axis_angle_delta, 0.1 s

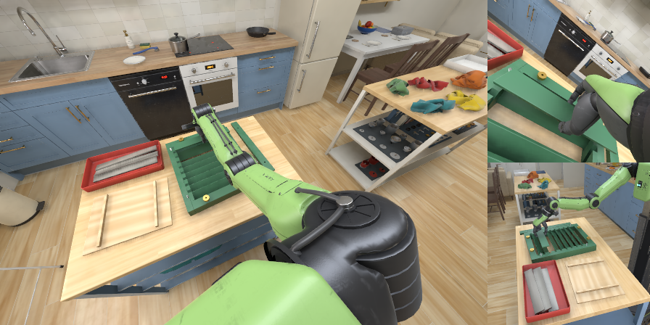R 731 -219 95, -2 0 -100, 99 -14 -2, 26, tips 15 19 124, 16 75 125, 6 45 63, -10 43 56. Base. Head -35 52. Camera 112 -43 664, 51 -35 -79, -57 -82 0

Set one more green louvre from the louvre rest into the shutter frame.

position: 0.0 0.0 0.0; rotation: 0.27 -0.57 -0.78 0.2; gripper: 1.1; thumb: 0.1 1.2 -0.2; index: 0.0 -1.2 -0.2; middle: 0.0 0.0 0.0; ring: 0.0 0.0 0.0
base: 0.0 0.0 0.6
head: 0.1 0.0
